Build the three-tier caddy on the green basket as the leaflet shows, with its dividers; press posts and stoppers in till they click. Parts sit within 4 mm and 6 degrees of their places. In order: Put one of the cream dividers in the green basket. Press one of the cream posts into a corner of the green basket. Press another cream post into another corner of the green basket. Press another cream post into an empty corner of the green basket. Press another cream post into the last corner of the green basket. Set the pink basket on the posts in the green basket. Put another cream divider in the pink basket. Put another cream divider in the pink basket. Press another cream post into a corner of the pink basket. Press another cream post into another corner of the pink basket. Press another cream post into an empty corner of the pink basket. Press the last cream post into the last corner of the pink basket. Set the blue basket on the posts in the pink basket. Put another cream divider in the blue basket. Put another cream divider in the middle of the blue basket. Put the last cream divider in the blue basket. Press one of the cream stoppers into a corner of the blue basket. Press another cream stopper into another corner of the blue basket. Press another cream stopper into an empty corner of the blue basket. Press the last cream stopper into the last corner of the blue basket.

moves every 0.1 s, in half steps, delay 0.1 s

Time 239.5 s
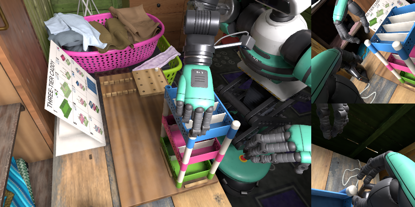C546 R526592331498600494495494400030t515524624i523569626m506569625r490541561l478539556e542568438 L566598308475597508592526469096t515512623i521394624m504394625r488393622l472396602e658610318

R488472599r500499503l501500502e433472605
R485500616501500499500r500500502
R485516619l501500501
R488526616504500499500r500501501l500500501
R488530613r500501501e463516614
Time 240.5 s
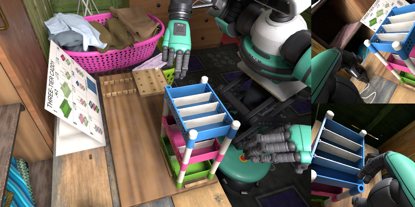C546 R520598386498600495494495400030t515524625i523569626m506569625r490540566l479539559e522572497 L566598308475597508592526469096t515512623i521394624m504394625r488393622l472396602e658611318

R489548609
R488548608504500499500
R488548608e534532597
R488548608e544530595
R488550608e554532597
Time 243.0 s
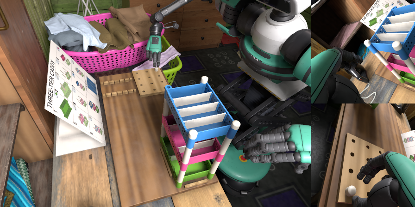C546 R509665489500600499494499400030t515524625i523569626m506569625r490540566l479539559e574593557 L566598308475597508592526469096t515512623i521394624m504394625r488393622l472396602e658610318

R501512499
R501524499503498500500
R500532500
R499532501
R500526500
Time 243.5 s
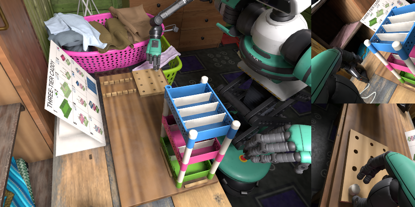C546 R509670489500600500495500400030t515524625i523569626m506569625r490540566l479539559e572593556 L566598308475597508592526469096t515512623i521394624m504394625r488393622l472396602e658610318

R501518499
hold
R500502500
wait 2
Rt500506500i501494500m500495500
Rt500512500i501488500m500489500
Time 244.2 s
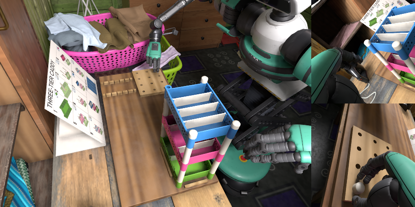C546 R509674489500600500494500400028t515525625i523568626m506568625r490540566l479539559e570593556 L566598308475597508592526469096t515512623i521394624m504394625r488393622l472396602e658610318

Rt501505499i500498499m500498499
Rt501512497i499495498m500495498r500500498l500500498
Rt502519494i498491497m499492497r500500497
Rt502521492i498487496m499489496l501500497
R500492500r500500497
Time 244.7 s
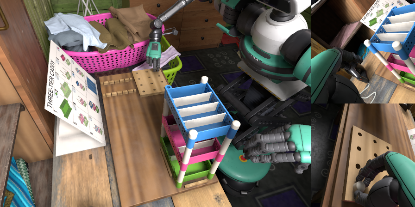C546 R509674489500600500494500400012t515534624i524562625m506561624r490540563l479539557e570593556 L566598308475597508592526469096t515512623i521394624m504394625r488393622l472396602e658610318

R500480500t502520492i498488496r500500497l501501498
R500456497r500500497l501501498e517504505
R501428493t502519493r500500497l500500498e520502505
R501412476m500491496l500500498e513502504
R502408455500500500500r500501497l500500498
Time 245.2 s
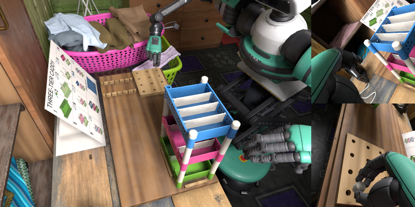C546 R509663488500600500494500400012t515535624i524562625m506561624r491540559l479540554e573594557 L566598308475597508592526469096t515512623i521394624m504394625r488393622l472396602e658611318

R503414436
R504420424l500501498
R504426418
R504430415r499501499
R505432414497500500500
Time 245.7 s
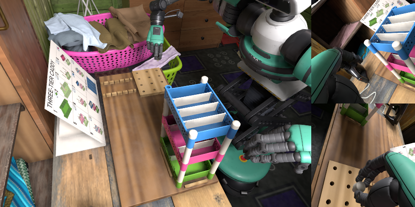C546 R509642470500600501494501400012t515534624i524562625m506561624r491541557l479541551e567593555 L566598308475597508592526469096t515512623i521394624m504394625r488393622l472396602e658610318

R505434411
R504438409t501519493r500502499l500501499
R505440408
R504440407
R504440407
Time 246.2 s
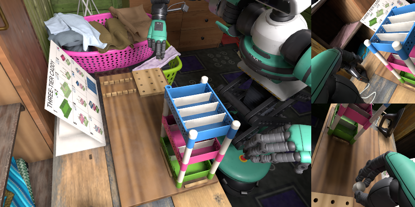C546 R510625446500600500494500400012t514535623i524562625m506561624r490543556l478542551e549590545 L566598308475597508592526469096t515512623i521394624m504394625r488393622l472396602e658610318

R504442407e435472438
R505444405497500503500
R505444405
R507446404
R505446405
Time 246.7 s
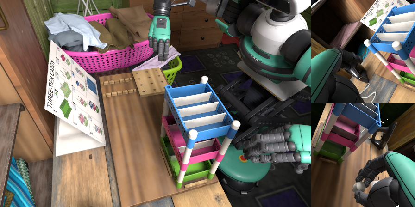C546 R511611422499600499495499400012t514534623i524561625m506561624r490543555l478542550e532583527 L566598308475597508592526469096t515512623i521394624m504394625r488393622l472396602e658611318

R505446405497502500500e466460414
R505448402
R505450402
R507454401
R505458399e494464405
